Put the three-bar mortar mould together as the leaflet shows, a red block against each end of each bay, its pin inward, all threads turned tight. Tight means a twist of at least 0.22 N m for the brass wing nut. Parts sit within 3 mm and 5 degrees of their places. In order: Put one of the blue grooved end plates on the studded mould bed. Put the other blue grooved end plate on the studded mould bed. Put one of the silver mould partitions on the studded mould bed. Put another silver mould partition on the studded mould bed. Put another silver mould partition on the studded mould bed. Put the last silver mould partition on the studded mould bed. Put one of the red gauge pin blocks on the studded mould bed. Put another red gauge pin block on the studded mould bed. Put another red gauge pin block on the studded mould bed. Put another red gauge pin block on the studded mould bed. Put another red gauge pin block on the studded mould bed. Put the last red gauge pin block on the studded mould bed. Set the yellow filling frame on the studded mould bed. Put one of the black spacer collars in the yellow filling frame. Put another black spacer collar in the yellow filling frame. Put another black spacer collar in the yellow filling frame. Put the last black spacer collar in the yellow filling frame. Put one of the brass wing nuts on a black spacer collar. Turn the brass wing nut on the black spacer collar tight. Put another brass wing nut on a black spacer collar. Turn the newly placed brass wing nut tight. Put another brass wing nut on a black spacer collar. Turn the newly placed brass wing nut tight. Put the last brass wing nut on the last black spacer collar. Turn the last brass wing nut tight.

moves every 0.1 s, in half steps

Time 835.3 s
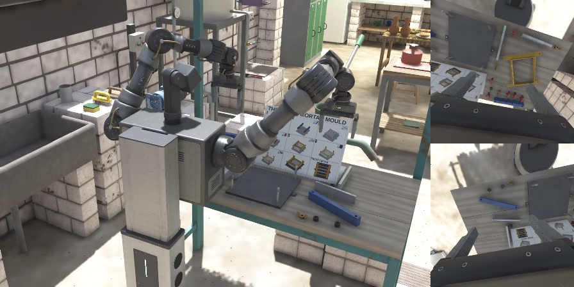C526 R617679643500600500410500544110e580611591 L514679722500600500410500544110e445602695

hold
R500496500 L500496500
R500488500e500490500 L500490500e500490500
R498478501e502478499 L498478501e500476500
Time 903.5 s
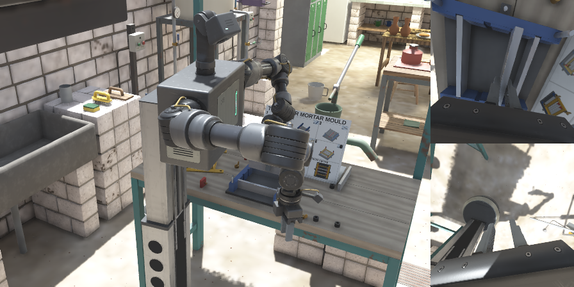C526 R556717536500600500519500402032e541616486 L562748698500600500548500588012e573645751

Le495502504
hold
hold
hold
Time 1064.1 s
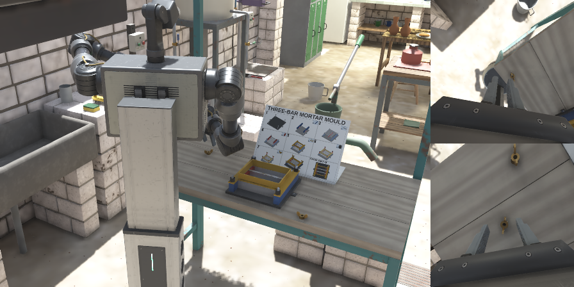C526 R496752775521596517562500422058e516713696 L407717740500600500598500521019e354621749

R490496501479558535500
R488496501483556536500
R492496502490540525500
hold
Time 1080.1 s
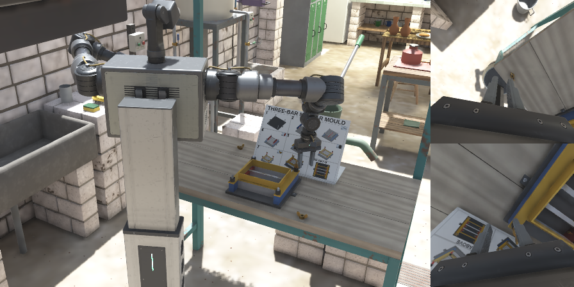C526 R602744699500600500405500470045e608637651 L407716740500600500598500521019e354621749

R444500530500468500500
R454500558500470500500
R476500571501470502500
R502500568501468502500
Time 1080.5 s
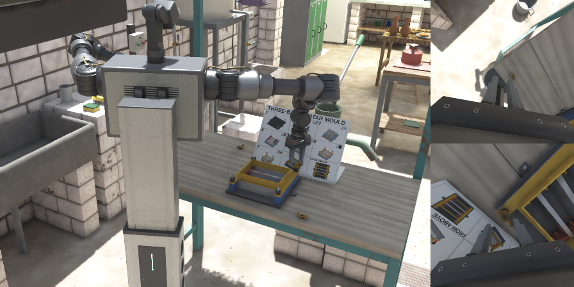C526 R595744709500600500413500451046e607639661 L407716740500600500598500521019e354621749

R531500545500468500500
R549500520500470500500
R553500487500470500500
R543500459502470499500
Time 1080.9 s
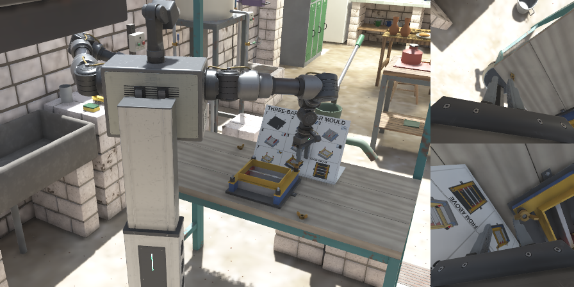C526 R603744714500600499426499433046e606639664 L407717740500600500598500521019e354621749

R519500447502468499500
R489500447500468500500
R461500463500470500500
R438500486498470499500e501496502
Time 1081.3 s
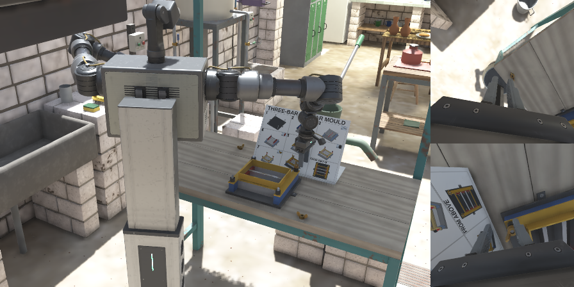C526 R601744704500600500445500416045e607638655 L407716740500600500598500521019e353621749

R431500515498468501500e496498532
R438500544500468500500e492504554
R462500558500468500500e491504557
R496500559500470500500e490502553
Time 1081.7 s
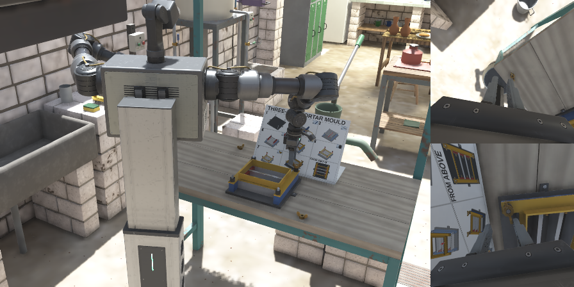C526 R590744712500600500466500406046e606639664 L407717740500600500598500521019e354621749

R529500544500470500500
R552500521500470500500
R556500493500468500500
R547500468502468499500
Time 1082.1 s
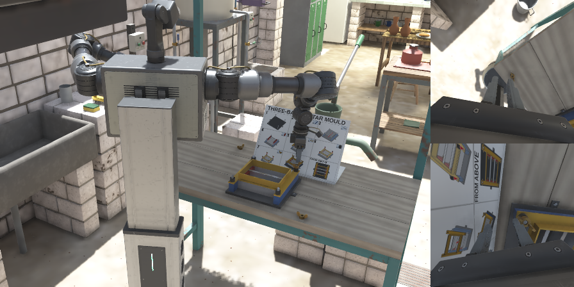C526 R600744715500600499488499401045e605638668 L407717740500600500598500521019e354621749

R522500452502468499500
R489500445500470500500
R458500454500470500500
R435500468500470500500
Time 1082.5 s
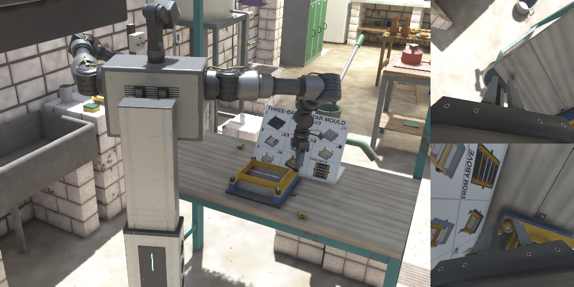C526 R598744707500600501508501400045e607638659 L407716740500600500598500521019e353621749

R430500495498468501500
R436500522498468501500
R463500546500470500500
R495502555500470500500e490498553
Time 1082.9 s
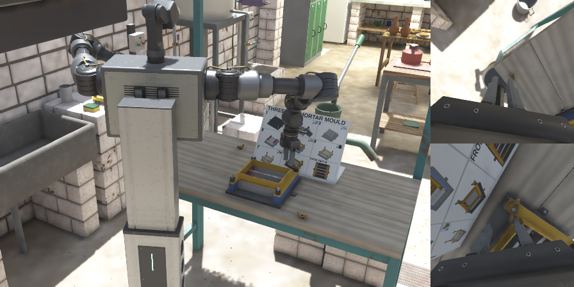C526 R586745709500600500530500405046e606639664 L407716740500600500598500521019e354621749

R524500549500468500500
R548500530500468500500
R554500501500470500500
R549500474502470499500
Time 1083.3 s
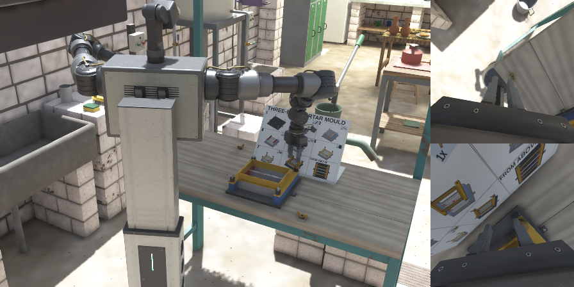C526 R593745716500600499551500414045e605638669 L407717740500600500598500521019e354621749

R523500450502470499500
R494500435500468500500
R466502437500468500500
R445502451500468500500 L500500500
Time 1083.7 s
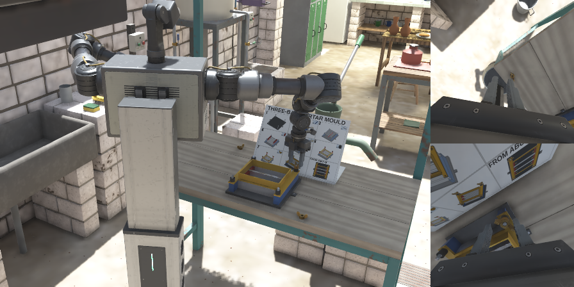C526 R592745704500600500571500430045e607637659 L407716740500600500598500521019e353621749

R458502474500470500500
R502502501500470500500
R533506514498470501500 L498500501
R535512513498468501500
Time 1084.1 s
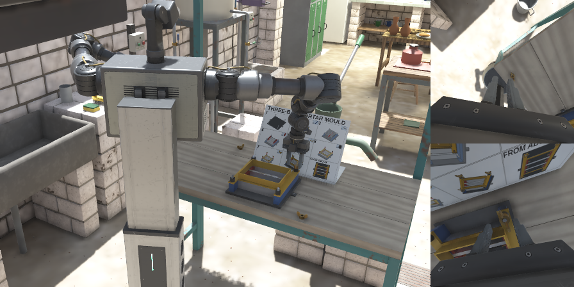C526 R593746704500600500585500448045e607638658 L407717740500600500598500521019e354621749

R521512507500476500500
R507510502500488500500
hold
hold
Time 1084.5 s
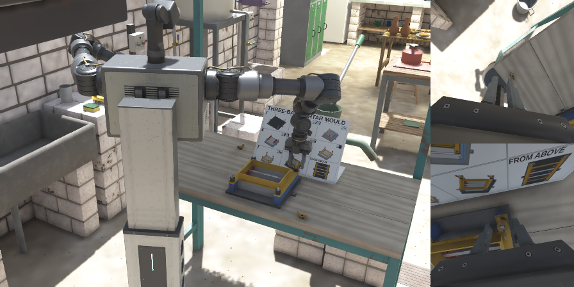C526 R594748704500600500589500455045e607638659 L407716740500600500598500521019e353621749

R500500500
hold
hold
hold
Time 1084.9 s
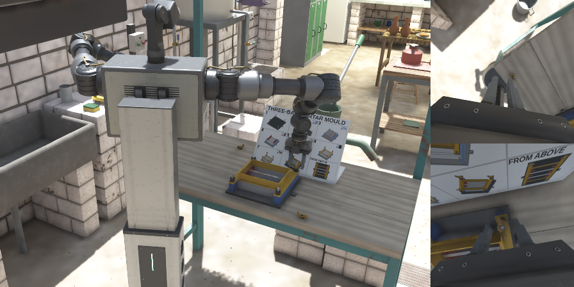C526 R595748704500600500589500455045e607638659 L407716740500600500598500521019e353621749

hold
R498498499
hold
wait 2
R499500498500500500495
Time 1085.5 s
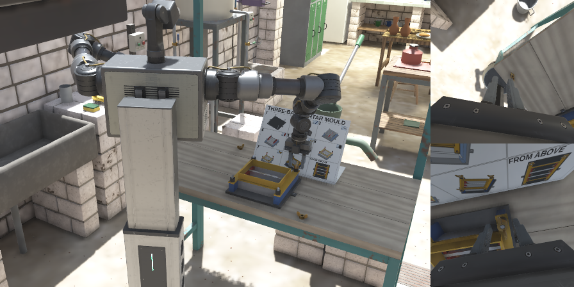C526 R594748704500600500589500455045e607638659 L407716740500600500598500521019e353621749

hold
R500500500
hold
R500500500500500500495
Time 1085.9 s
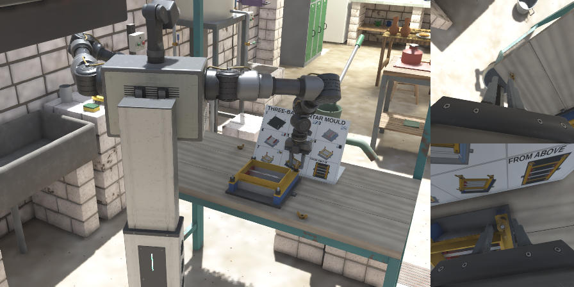C526 R594748704500600500589500455036e607638659 L407716740500600500598500521019e353621749

hold
R500500500500500500495
hold
R500498500500500500495
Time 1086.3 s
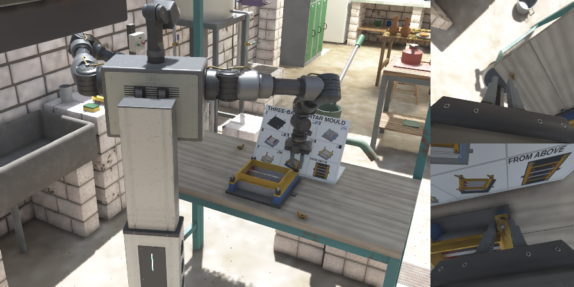C526 R594748704500600500589500455030e607638659 L407716740500600500598500521019e353621749

hold
R500500500502500499495
hold
R500500500500500500495
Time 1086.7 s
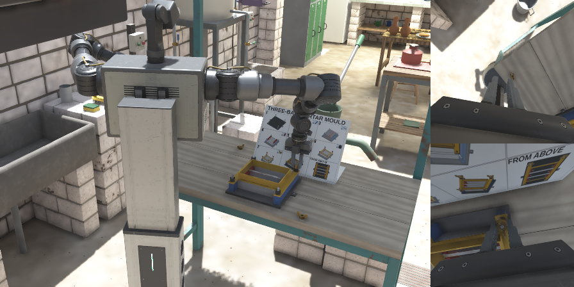C526 R595748704500600500589500455021e607638659 L407716740500600500598500521019e353621749

hold
R500500500500522500495
R498500501500560500500e501496502
R500500500500590500500
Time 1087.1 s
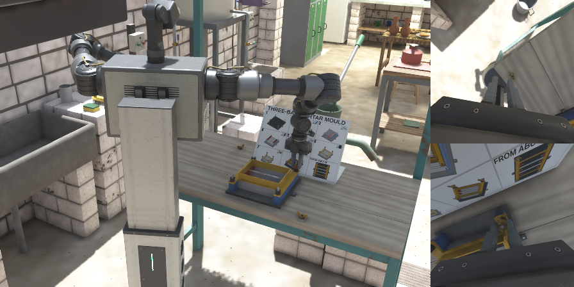C526 R594748704500600500579500439021e607638659 L407716740500600500598500521019e353621749

R500500500500600500500
R499500498500602500500
R499500498500600500500
R499500498500600500500
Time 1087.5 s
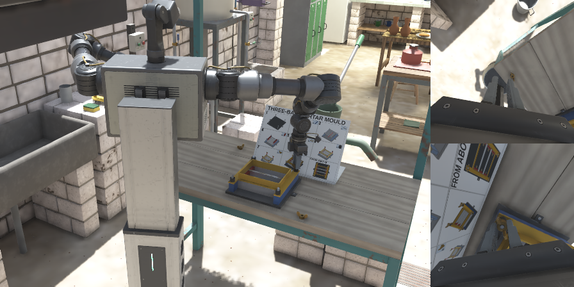C526 R594748704500600500509500400021e607639658 L407717740500600500598500521019e353621749

R499500498500600500500
R499500498500602500500e501496502
R501500496500602500500 L500500500
R499500496500594500500
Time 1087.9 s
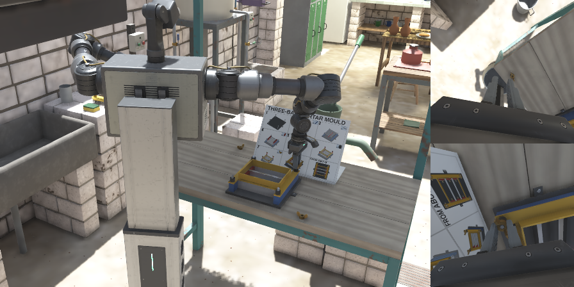C526 R594748704500600500448500415020e607639659 L407716740500600500598500521019e354621749

R499500496500578500505
R499500496498566501500
R499500496499562502500
R499500496500548500505
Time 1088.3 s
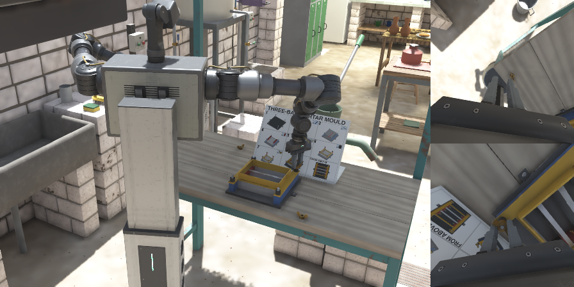C526 R595748704500600500413500450021e607639658 L407717740500600500598500521019e354621749

R499500496500526500500
R498500499
hold
hold
hold
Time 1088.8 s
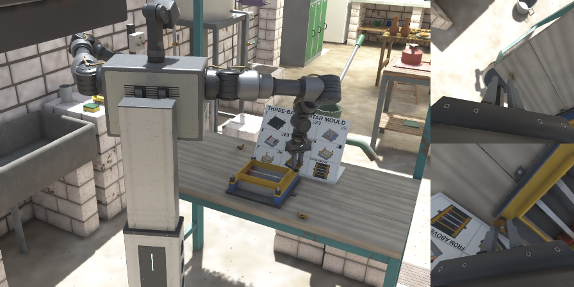C526 R595748704500600500409500459021e607639658 L407717740500600500598500521019e354621749

hold
R498500499500504500515
hold
hold
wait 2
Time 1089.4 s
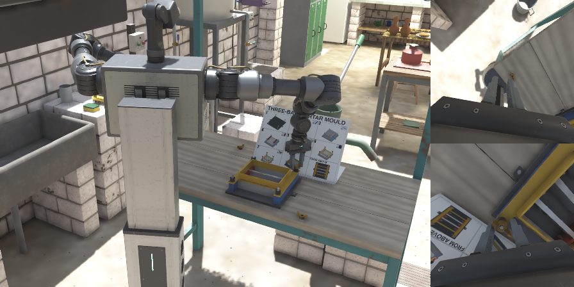C526 R594748704500600500408500460036e607639658 L407717740500600500598500521019e354621749

hold
R500486500
R500462500
R497438503500496500500
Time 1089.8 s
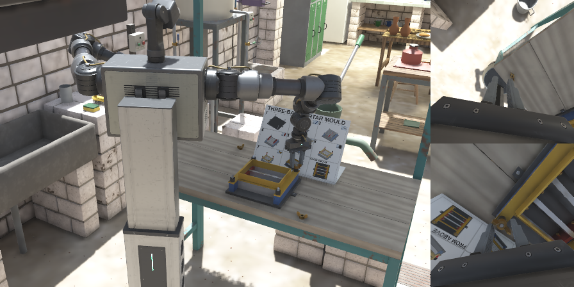C526 R594746704500600500408500461036e607638656 L407717740500600500598500521019e354621749

R489420513500490500500
R469430531500478500500
R442458553498462501500e495488557
R419486566498450501500
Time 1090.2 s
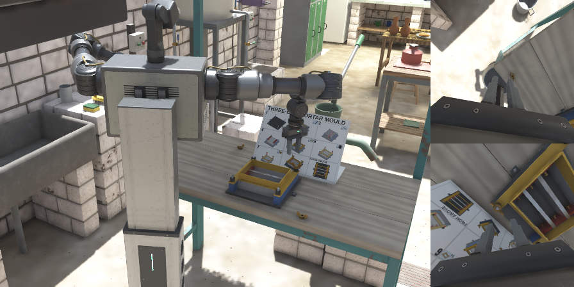C526 R588731710500600500415500447036e607635659 L407716739500600500598500521019e354621749

R406498566500448500500
R399504555500450500500
R397506547500452500500
R398508543500452500500e461504600
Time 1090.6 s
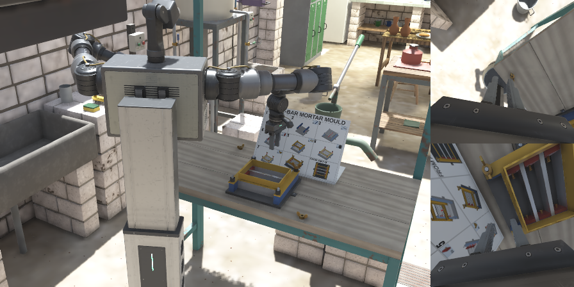C526 R568732722500600500440500420036e602636680 L407717740500600500598500521019e354621749

R398510545500452500500
R397512549500450500500
R400516553500450500500
R405518560500450500500
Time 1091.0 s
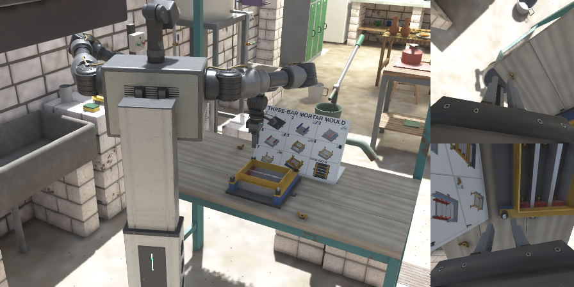C526 R547734732500600500472500404036e590638701 L407717740500600500598500521019e354621749

R412518564501448502500
R423520575501446502500e423506582
R439522586500446500500
R457522599500448500500
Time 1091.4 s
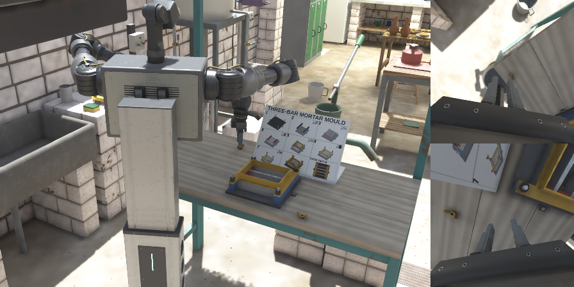C526 R531739748500600500511500401036e574641718 L407716740500600500598500521019e354621749

R477524604500452500500
R496526607502454499500
R515526606502458501500
R528526602502464501500
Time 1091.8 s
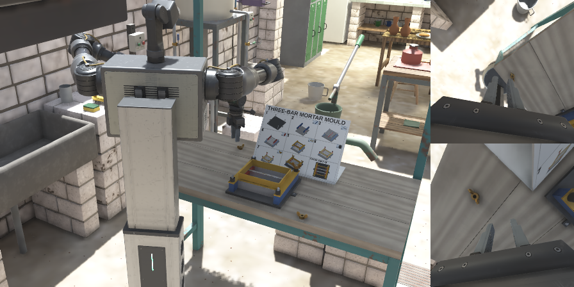C526 R528744770500600499543499410036e560643728 L407717740500600500598500521019e354621749

R535528596502470499500
R535528580502476499500
R529528560502484499500
R520522536502490499500
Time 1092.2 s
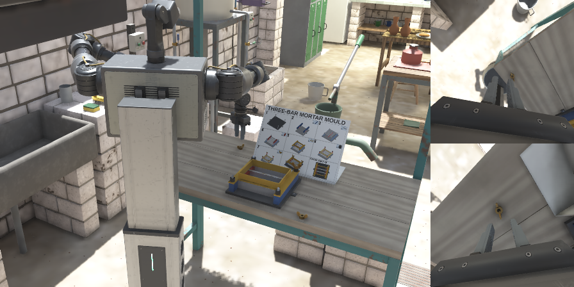C526 R534749786499600500558500418036e544649734 L407717740500600500598500521019e354621749

R511512516
hold
hold
hold
